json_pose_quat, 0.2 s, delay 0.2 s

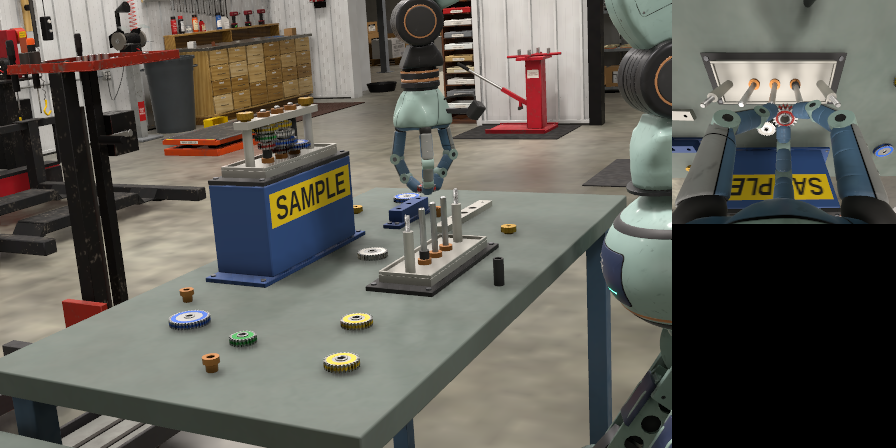R 351 60 144, 0 1 -100, 80 59 1, 19, tips 0 -17 146, 16 10 145, -15 8 146. Base. Camera 314 1521 438, 12 -96 -23, -99 -11 -8
{"arm": {"position": [0.351, 0.060, 0.144], "rotation": [0.003, -0.450, -0.893, -0.004], "gripper": 0.019, "thumb": [0.000, -0.017, 0.146], "index": [0.016, 0.010, 0.145], "middle": [-0.015, 0.008, 0.146]}, "base": [0.000, 0.000, 0.000]}

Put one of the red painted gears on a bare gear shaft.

{"arm": {"position": [0.359, 0.046, 0.145], "rotation": [0.000, -0.450, -0.893, 0.000], "gripper": 0.005, "thumb": [0.000, -0.002, 0.139], "index": [-0.002, -0.001, 0.136], "middle": [0.004, -0.003, 0.134]}}
